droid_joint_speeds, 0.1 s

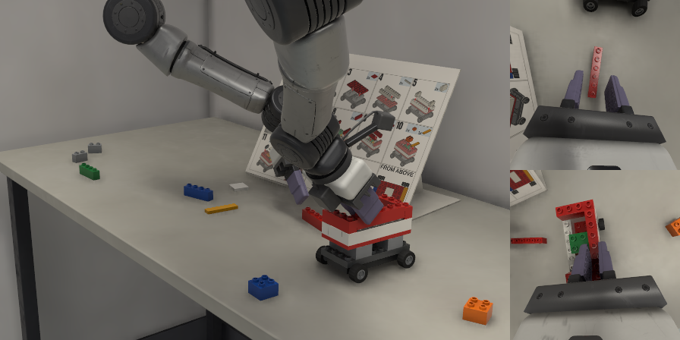R joints 49 31 -124 100 -23 -41 -85, 331 -78 109, 47 48 -74, 72 -69 0, 14. L joints -32 -8 5 96 44 -50 94, 222 127 56, 42 -53 -74, -78 -62 0, 38. Torso joints 588. Base. Camera 404 -1137 488, -21 93 -29, 97 22 0

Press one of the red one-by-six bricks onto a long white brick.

[0.00, 0.00, 0.00, 0.00, 0.00, 0.00, 0.00, 0.70, 0.00, 0.00, 0.00, 0.00, 0.00, 0.00, 0.00, 0.60, 0.000, 0.000, 0.000, 0.00]
